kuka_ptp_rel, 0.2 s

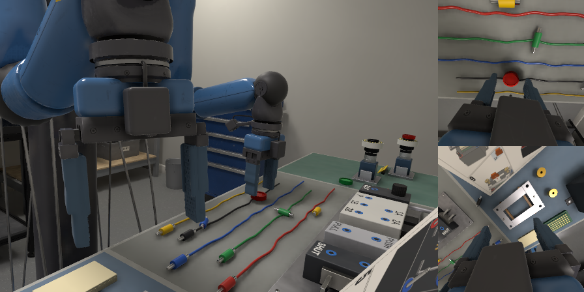R joints 10 11 112 0 -114 17, 496 -290 143, 14 -2 -99, -46 -89 -4, 94. L joints -9 -5 110 0 -105 0, 396 167 32, 0 0 -100, -14 -99 0, 59. Torso joints 772. Base. Camera 701 -483 273, -54 82 -21, 83 56 7

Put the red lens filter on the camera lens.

L: PTP_REL {A1 -0.19, A2 -0.13, A3 -0.63, A4 0.00, A5 0.76, A6 0.19}
